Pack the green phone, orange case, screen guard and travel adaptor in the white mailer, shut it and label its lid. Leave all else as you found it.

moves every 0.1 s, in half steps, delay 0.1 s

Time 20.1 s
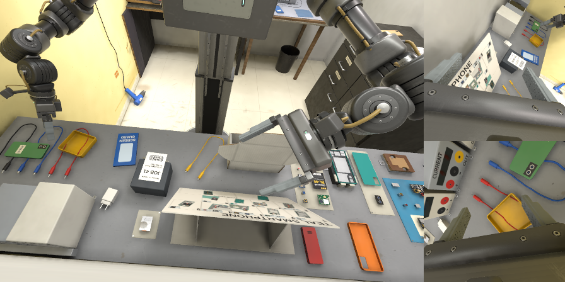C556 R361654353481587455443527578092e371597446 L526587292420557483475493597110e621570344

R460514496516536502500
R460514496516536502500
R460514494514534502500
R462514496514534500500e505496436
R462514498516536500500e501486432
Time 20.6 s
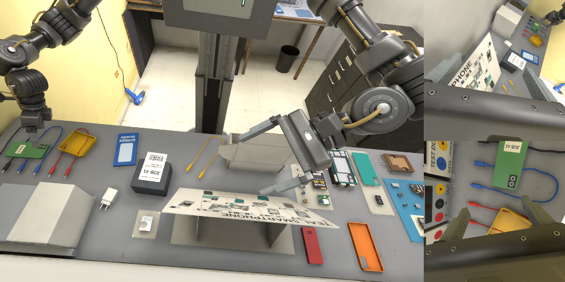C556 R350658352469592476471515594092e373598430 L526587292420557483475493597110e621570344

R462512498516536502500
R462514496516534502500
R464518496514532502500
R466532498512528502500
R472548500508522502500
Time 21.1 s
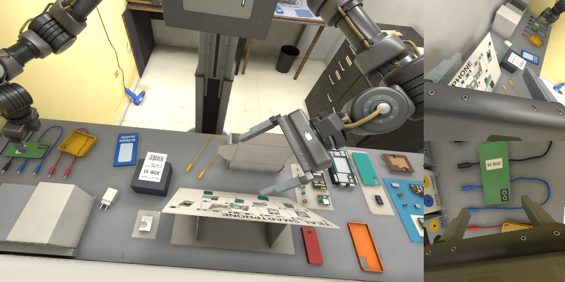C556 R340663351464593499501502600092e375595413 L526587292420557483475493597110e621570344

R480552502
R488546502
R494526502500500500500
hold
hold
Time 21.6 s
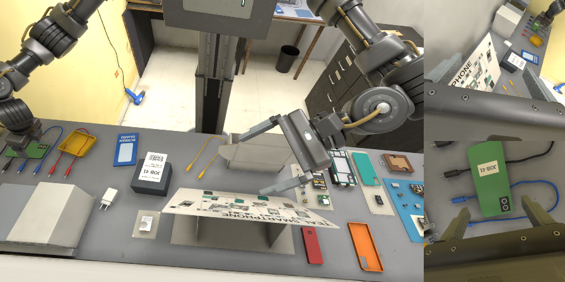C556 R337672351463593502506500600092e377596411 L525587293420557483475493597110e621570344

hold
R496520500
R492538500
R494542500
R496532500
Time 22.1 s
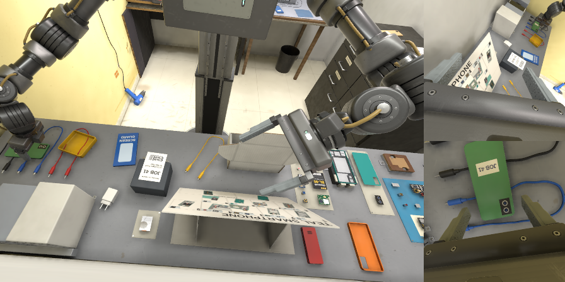C556 R336679351463593502506500600092e378597410 L526587293420557483475493597110e621570344

R498518500
hold
hold
R500500502500500502496
hold
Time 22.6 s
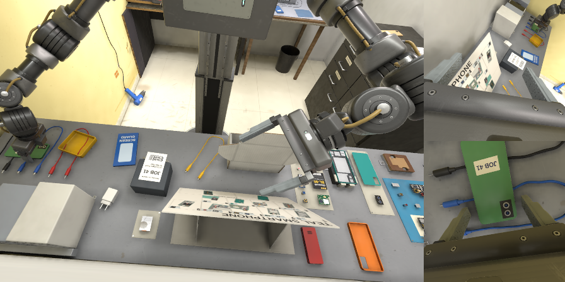C556 R336681351463593502506500600092e379598410 L526587292420557483475493597110e621570344

hold
R500498500500500500496
hold
R500498500500500500496
hold
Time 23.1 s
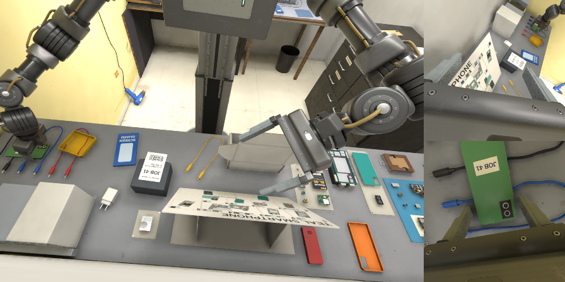C556 R336681351463593502506500600080e379598410 L526587292420557483475493597110e621570344

R500500500500500500496
hold
R500500500500500500496
hold
R500500500500500500496
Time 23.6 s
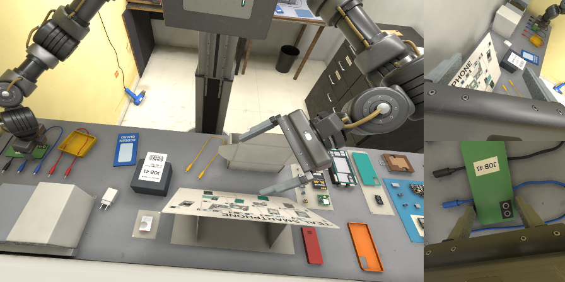C556 R336681351463593502506500600072e379598410 L526587292420557483475493597110e621570344

hold
R500500500500500500496
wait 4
R500480500
R502460500500498500500
R508444500500492500500
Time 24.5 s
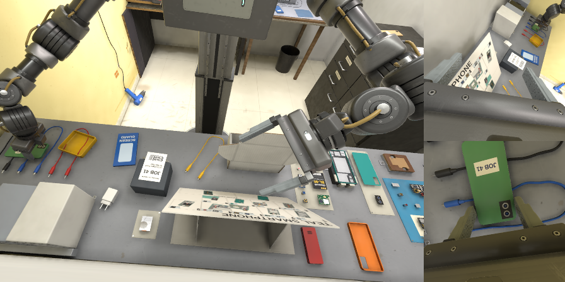C556 R336677351463593502505500600070e378597411 L525587292420557483475493597110e621570344

R520440500500484500500
R532450500498474498500
R540470500498466498500
R544482500500462500500
R546486500500462500500
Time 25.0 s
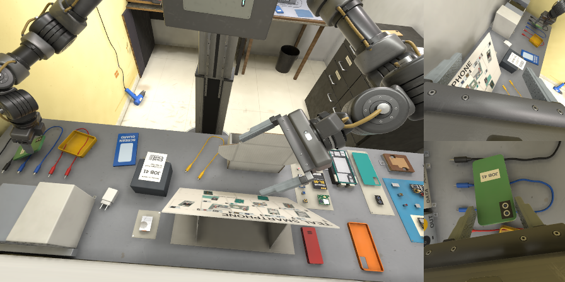C556 R344666351464593492481501598070e374596419 L526587292420557483475493597110e621570344

R546486500498462498500
R546484500498462498500
R550484503500462498500
R550486503498462500500
R552488505498462500500
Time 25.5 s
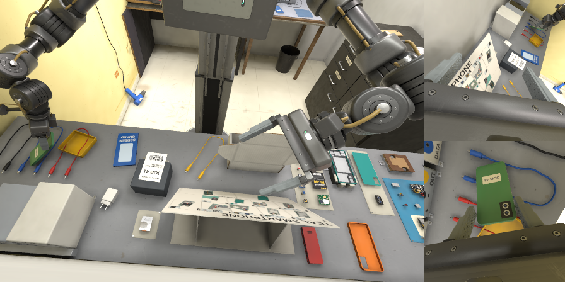C556 R357663351469593479448502586070e371595427 L526587292420557483475493597110e621570344

R554486505498462498500e484482526
R554488507498464498496e484480522
R534494504500476498500
hold
R500500500500498500496
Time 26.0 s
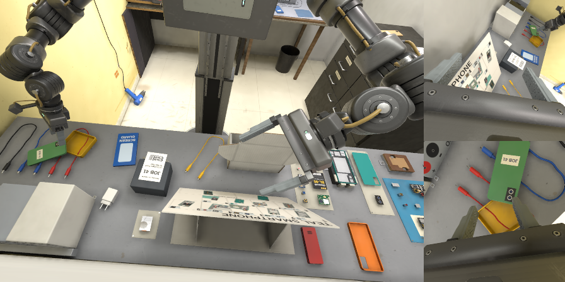C556 R367661352476593472429503570062e368592431 L526587293420557483475493597110e621570344

hold
R500500500500500500496
hold
R500500500500500500496
hold
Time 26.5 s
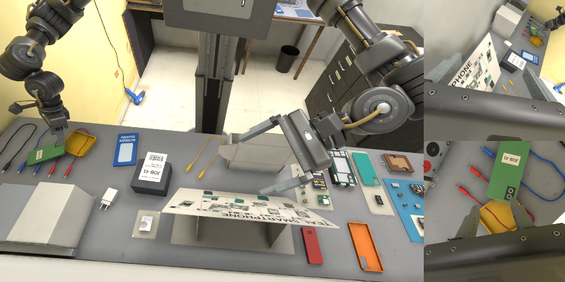C556 R367661352476593472429503570050e368592432 L526587293420557483475493597110e621570344

R500500500500500500496
hold
R500498502500500500496
hold
R500500500500500500496
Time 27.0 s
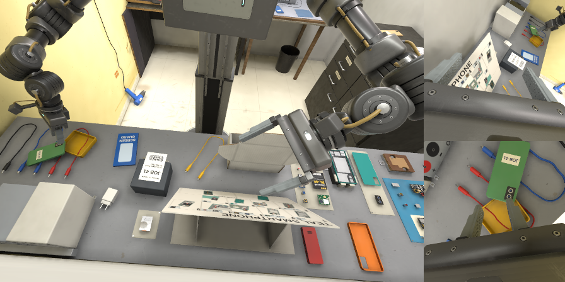C556 R367661352476593472429503570042e368591432 L526587292420557483475493597110e621570344

hold
R500500500500500500496
hold
R500500500500500500496
hold
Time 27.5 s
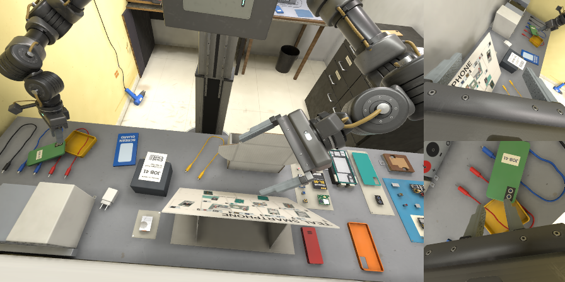C556 R367661352476593472429503570030e368592432 L526587292420557483475493597110e621570344

R502500500500500500496
hold
R500498500500500500496
hold
R500500500500500500496
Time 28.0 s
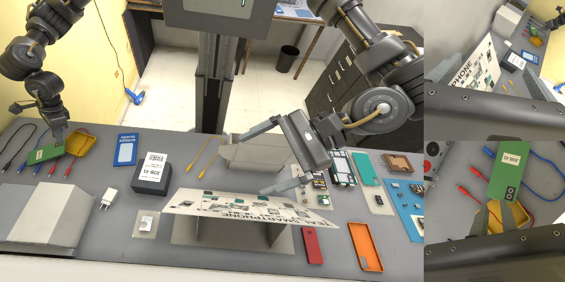C556 R367661352476593472429503570022e368592432 L526587292420557483475493597110e621570344

hold
R500500500500500500496
hold
R500500502500500500496
hold
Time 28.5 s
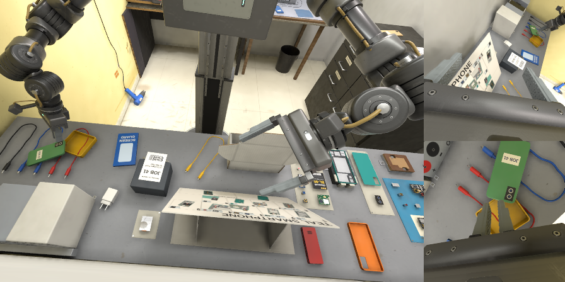C556 R367661352476593472429503570009e368592432 L526587292420557483475493597110e621570344

R500500500500500500497
hold
R500498500500500500497
R498500500500502500540
R490502498502508498540
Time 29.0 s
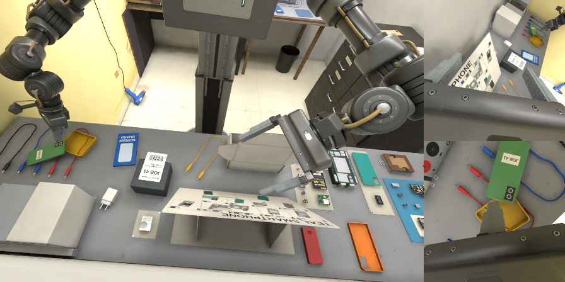C556 R366661352476593472429503571000e368592432 L526587292420557483475493597110e621570344

R482504496504516494540
R474506494506524492540e500492466
R470506492508528492540e496482460
R468506490508528492540e498480456
R468506492508530492540e500482456
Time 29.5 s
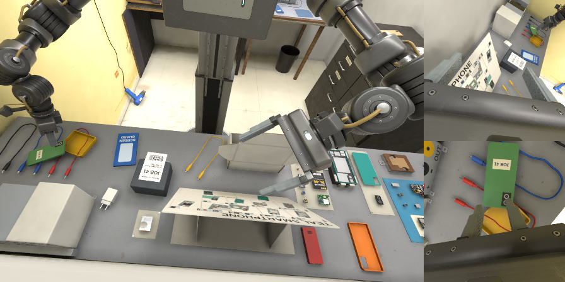C556 R360662350477596482445503584053e368589423 L526587292420557483475493597110e621570344

R468508492508530490539e502482454
R468508492508528490500e504484454
R472514492506524492500
R478522494504518496500
R488528498502510498500
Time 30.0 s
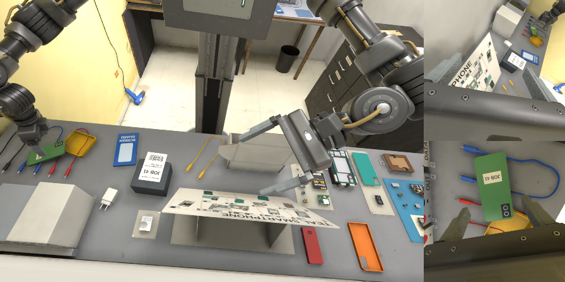C556 R352666348482598493466501594092e370587413 L526587292420557483475493597110e621570344

R494524500
hold
hold
hold
R500500500
R500506500
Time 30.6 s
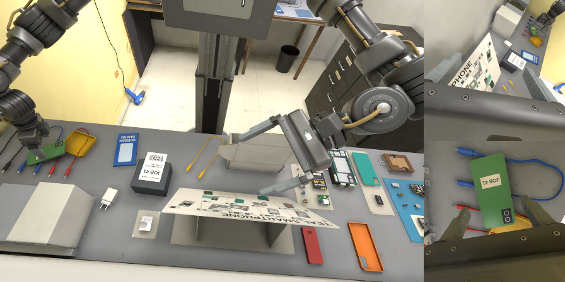C556 R351669348482598493468500595092e371588412 L526587292420557483475493597110e621570344

R500518500
R498530500
R498534500502500500500
R498530500
R498524498500500500500
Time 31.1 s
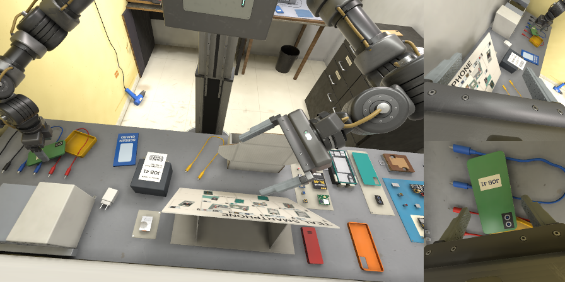C556 R351675348482598494468500595092e373590410 L526587293420557483475493597110e621570344

R498516500
hold
hold
R500500500500500500496
hold
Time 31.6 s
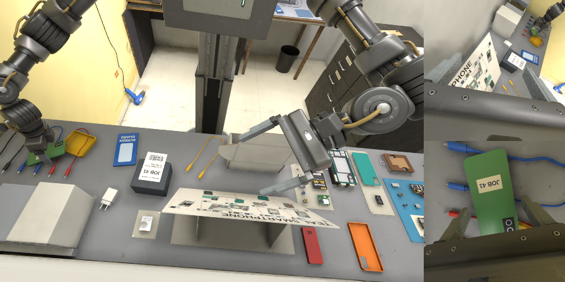C556 R351678348482598494468500595092e374591410 L526587293420557483475493597110e621570344

hold
R500498500500500500496
hold
R500500500500500500496
R500500500
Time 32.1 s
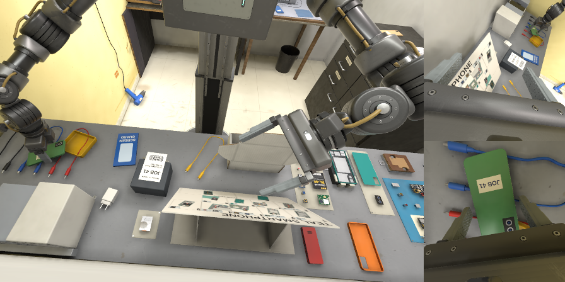C556 R351678348482598494468500595080e374591409 L526587292420557483475493597110e621570344

R500500500500500500496
hold
R500500500500500500496
hold
R500500500500500500496
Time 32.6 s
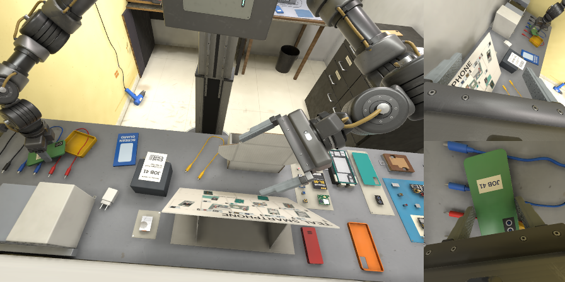C556 R351678348482598494468500595072e374591409 L526587292420557483475493597110e621570344

hold
R500498500500500500496
hold
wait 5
R502498500
hold
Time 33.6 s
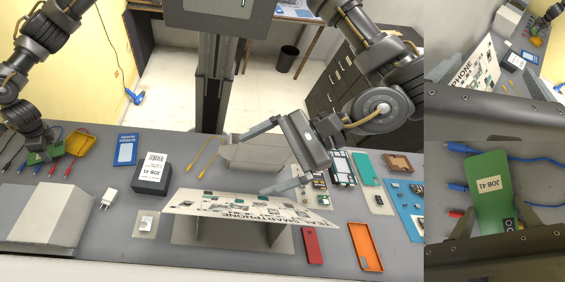C556 R351678348482598494468500595070e374591409 L525587292420557483475493597110e621570344

hold
hold
R500478500
R502458500
R512444500498492500500
R526442500498482500500
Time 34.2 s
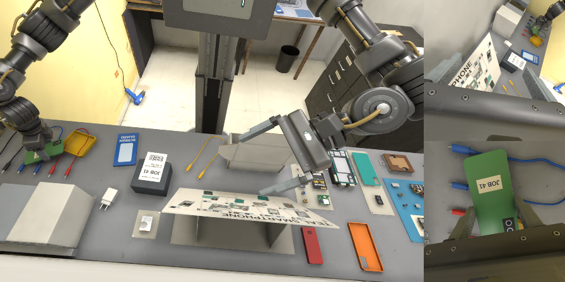C556 R351673348482598494467500594070e372588411 L525587292420557483475493597110e621570344

R538454502496472500500
R548474500496466498500
R552486503496462498500e486486524
R554486503496462498500e486484522
R556486505496462498500e488490524
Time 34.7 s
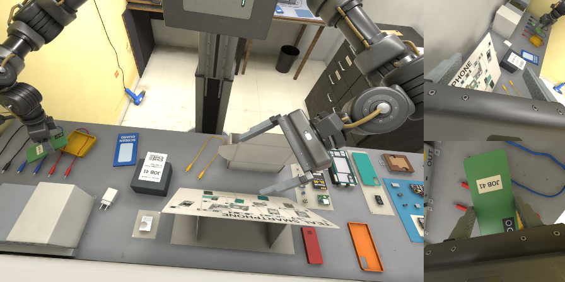C556 R362664348485598486442503581070e367585418 L525587292420557483475493597110e621570344

R558486505494462498500
R558486503494464498500
R560486503494464498500
R560486505496462498500
R562484507496462498500
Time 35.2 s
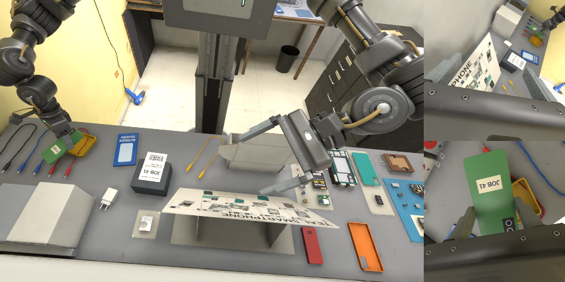C556 R378661349493597477418507557070e366584422 L526587292420557483475493597110e621570344

R564484509494462498500
R566486509494462498500
R568486511494462498500
R568486511494464498500
R570486511494464498500
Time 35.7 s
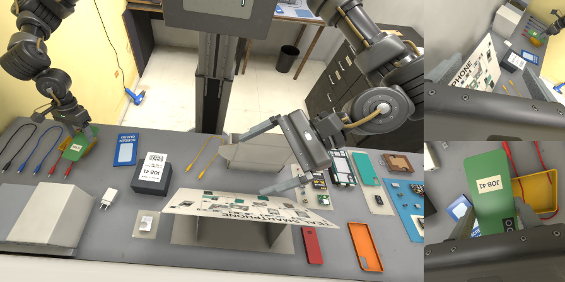C556 R395657351503596472404511525070e365584425 L526587292420557483475493597110e621570344

R572488511494462500500
R576490513494462500500
R580490513496464498500e506506484
R582492513496464498500e506502478
R582492513494462500500e510508476
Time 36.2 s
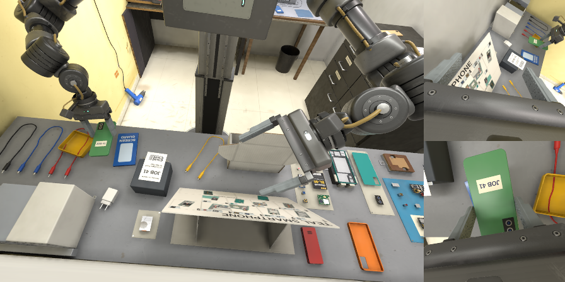C556 R415654355514594470401512491070e367586421 L526587292420557483475493597110e621570344

R586496513494462500500e514516474
R590496513494462498500e518512464
R592498513494464500500e524516458
R598500513494462500500e531518450
R604502511494462500500e537516438
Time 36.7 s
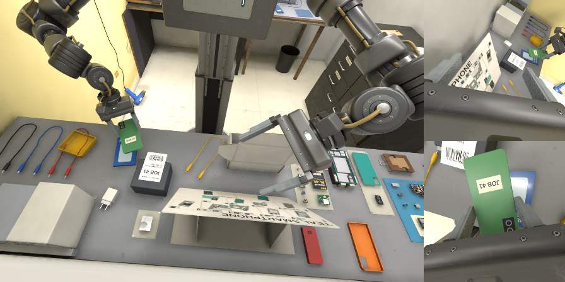C556 R438654358524593472410510457070e373590411 L525587292420557483475493597110e621570344

R608502509496462500500e541510426
R610500509496464500500e553514423
R612500507496466500500e561512419
R610502505496466500500e569510421
R610502503496468500500e575502417
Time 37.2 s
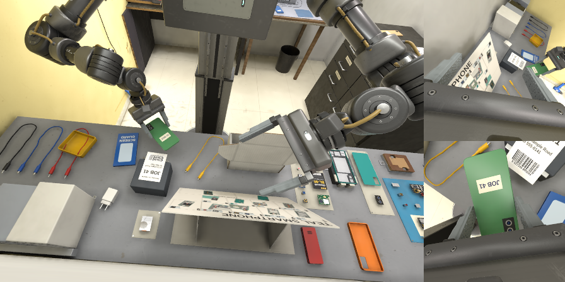C556 R467655360532592477429507430070e388594391 L526587292420557483475493597110e621570344

R612500503496470500500e585504421
R612500501496470500500e591498423
R612500497496472500500e595490427
R612500495496472502500
R608498495496474502500
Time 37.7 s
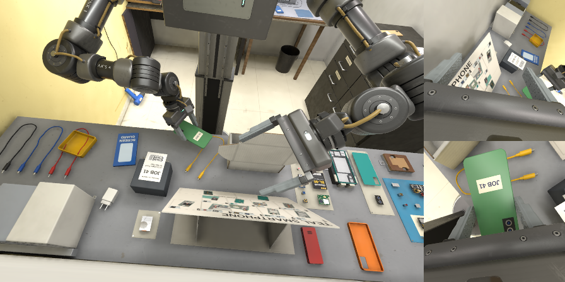C556 R497655360537592484451504413070e413593371 L526587292420557483475493597110e621570344

R608498495498474500500
R608498493498476500500
R608498489498476502500
R610500487498476502500
R610500485498476500500
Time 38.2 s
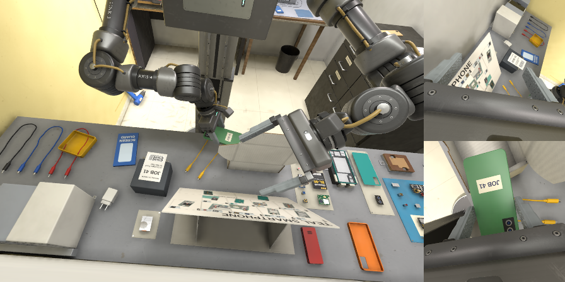C556 R526656358538592491473502404070e441592362 L525587292420557483475493597110e621570344

R604500487498478500500
R596498487498478502500
R574498489498484500500
R552498491498490500500
R524500494498494500500
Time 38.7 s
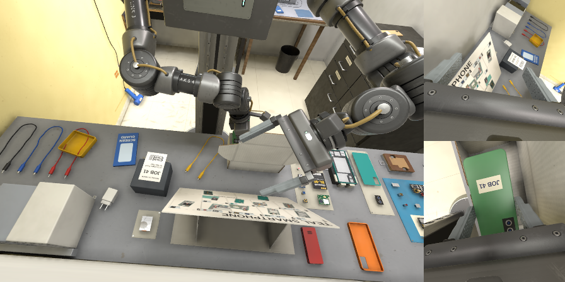C556 R550656355538593497491500400070e464587361 L526587292420557483475493597110e621570344

R506498500
hold
hold
hold
hold
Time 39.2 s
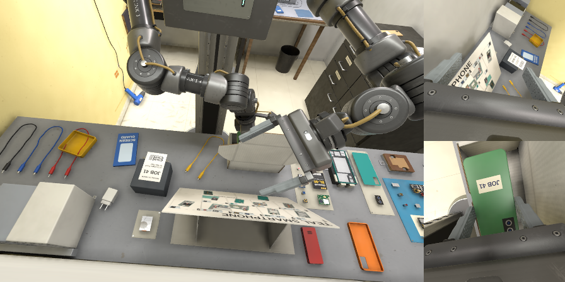C556 R552656355538593497493500400070e465587361 L526587292420557483475493597110e621570344

R500500500
hold
hold
hold
R504516490
R508534482
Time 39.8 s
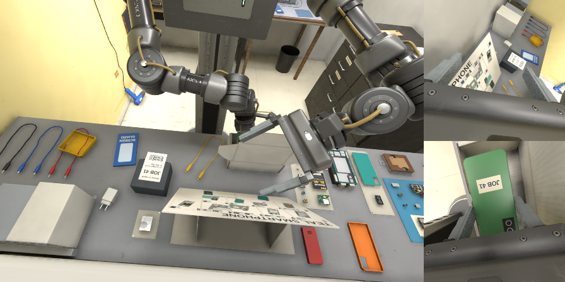C556 R552656354538592497493500400070e466587361 L526587292420557483475493597110e621570344

R508552484
R504560492500500498500
R500564498
R498564500
R498554502
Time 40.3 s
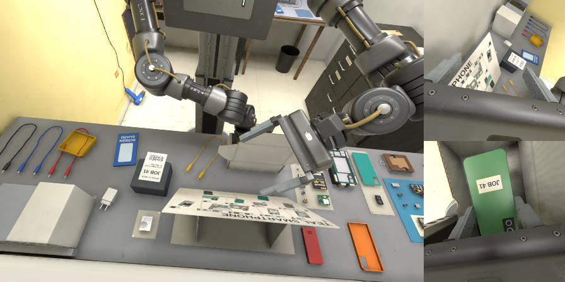C556 R554672351538592498493500400070e468594366 L526587292420557483475493597110e621570344

R500542502
R500530500
R498526500
R498514500
R500504500500500500510
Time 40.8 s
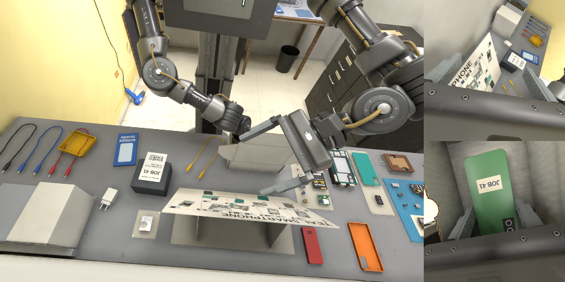C556 R553682352538592497493500400070e470597368 L526587292420557483475493597110e621570344

hold
hold
hold
hold
hold
R498480500 L500476500
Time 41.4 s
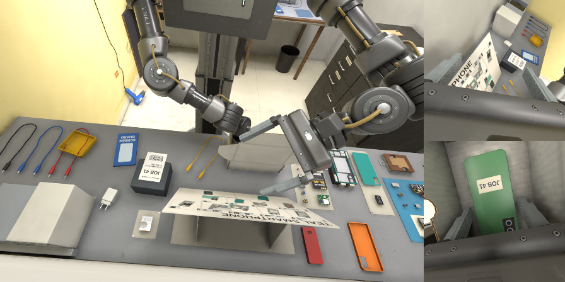C556 R554682352538592497493500400080e470597368 L526587292420557483475493597110e621570344

R498458502 L500452500e504462490
R494436502 L498428502e504444486
R490424502 L498418502e506430486
R490414502 L498428502e506436490
R486414504 L500450500e504454494
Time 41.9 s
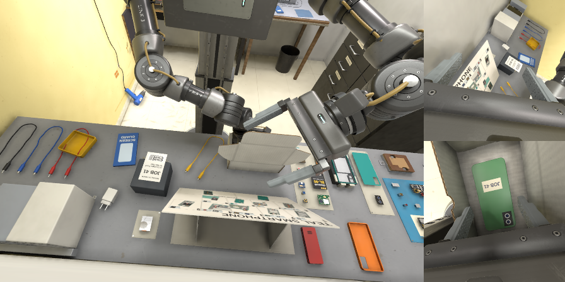C556 R552667352538592497493500400080e465590363 L526571292420557483475493597110e622556341

R476418516 L500476500
R462426528
R438440531 L500500500
R418452531e422456473
R406458529e414442471
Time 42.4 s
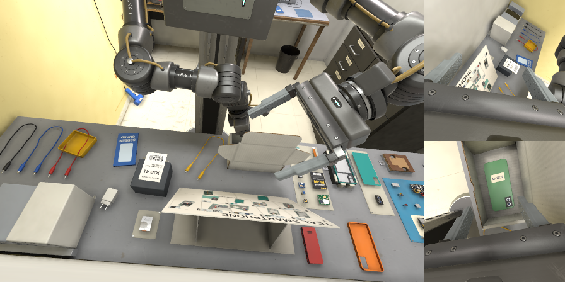C556 R542648357539592497493500400080e452582357 L526567292420557483475493597110e622553341

R404458529e412446479
R404458527e412444487
R404458523e410442493
R404458519
R402460517
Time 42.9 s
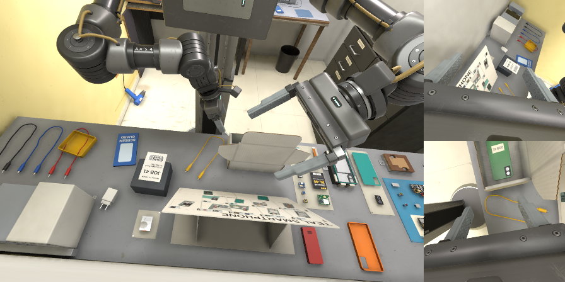C556 R516636364539592497493499400080e428568354 L526567292420557483475493597110e622553341

R404458517
R402456515
R404456511
R404458509
R404456509
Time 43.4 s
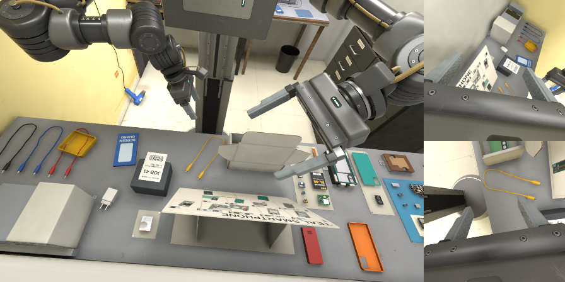C556 R491625367539592497493500400080e402557361 L526567292420557483475493597110e622553341

R404456509
R404454507e403448569
R404452507
R406452507
R408452505
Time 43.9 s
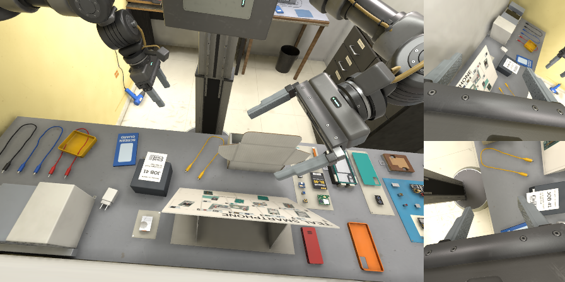C556 R465612369538592497493500400080e377545381 L526567292420557483475493597110e622553341

R410454505
R418456505
R436464505
R456474504
R480488500
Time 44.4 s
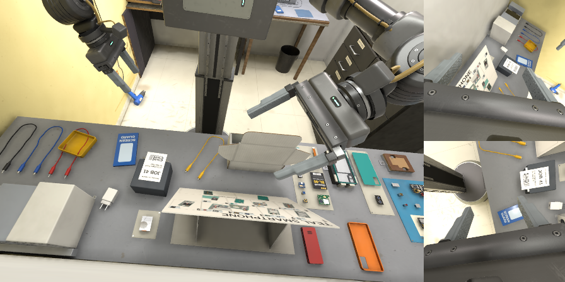C556 R445601370539592497493500400080e363539401 L525567293420557483475493597110e622553341

hold
hold
R500500500
hold
R500506502e500502502 L498506502e498506500
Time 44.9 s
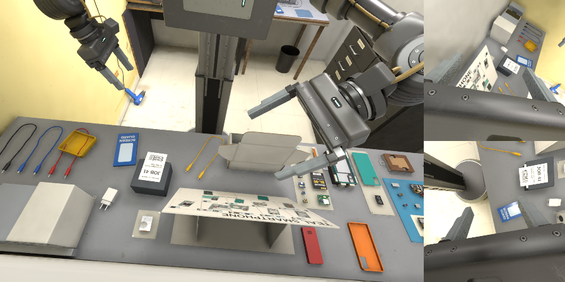C556 R443601370538592497493500400080e363539401 L526567292420557483475493597110e622553341

R500518502e500514500 L500518502e500518500
R500532500e500528500 L500532500e500532500
R500542498e500540500 L502542498e500540500
R500548498e500546500 L500550498e502546502
R500546500e500546500 L500546500e502544500
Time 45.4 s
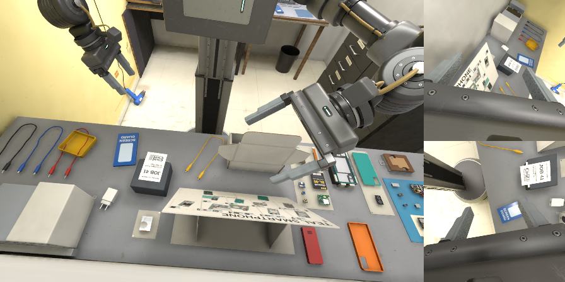C556 R443608370538592497493500400080e363546401 L526574292420557483475493597110e622562341

R500548502e500546500 L500546502e500546500
R500544502e500542500 L500540502e500542500
R500540500e500540500 L500540500e500540500
R500538500e500542500 L500540500e500540500
R500536500e500538500 L500538500e500538500
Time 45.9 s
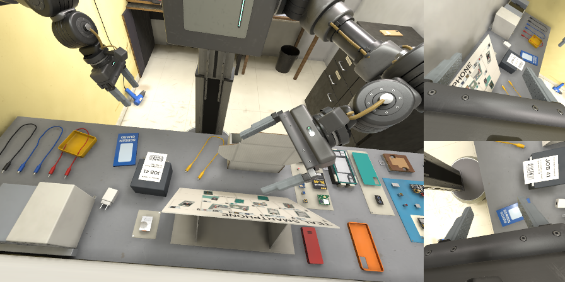C556 R443620370538592497493500400080e363558401 L526586292420557483475493597110e622573341

R500536500e500536500 L500536500e500536500
R500538500e500538500 L500536500e500538500
R500542502e500542500 L500540500e500542500
R500540502e500540500 L500540500e500542500
R500538500e500538500 L500538500e500540500
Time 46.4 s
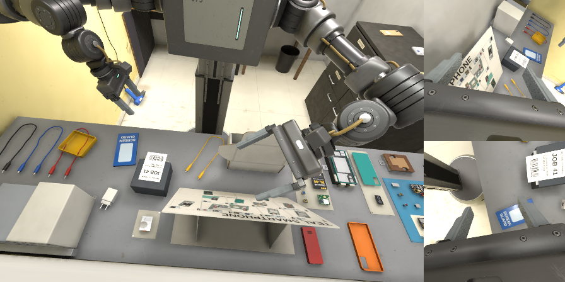C556 R443631370538592497493500400080e363568401 L526597292420557483475493597110e622584341

R500540500e500540500 L500540502e500540500
R502538500e500538500 L500538502e500538500
R500530500e500536500 L500532500e500536498
R500520500e500526500 L500520500e498526498
hold
